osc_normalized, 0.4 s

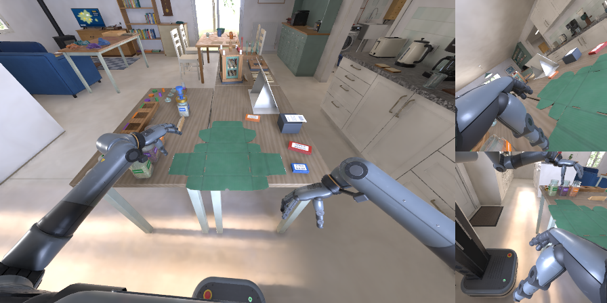R 345 -228 901, -51 5 -86, 31 94 -13, 92, tips 17 -7 123, 28 100 125, 6 101 125, -17 101 121. L 609 286 975, 43 -22 -88, -79 39 -48, 92, tips 17 7 124, 29 -101 125, 6 -101 124, -17 -101 121. Base. Head 4 45. Camera 131 6 1421, 70 5 -71, 7 -100 0

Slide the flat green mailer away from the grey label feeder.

[0.767, 0.076, 0.015, 0.032, -0.486, -0.493, -0.91, 0.000, 0.000, 0.000, 0.000, 0.000, 0.000, 0.000, 0.000, 0.000, 0.000, 0.000, 0.000, 0.000, 0.000, 0.000, 0.000, 0.000, 0.000, -0.91, 0.000, 0.000, 0.000, 0.000, 0.000, 0.000, 0.000, 0.000, 0.000, 0.000, 0.000, 0.000, 0.000, 0.000, 0.000, 0.000, 0.000]
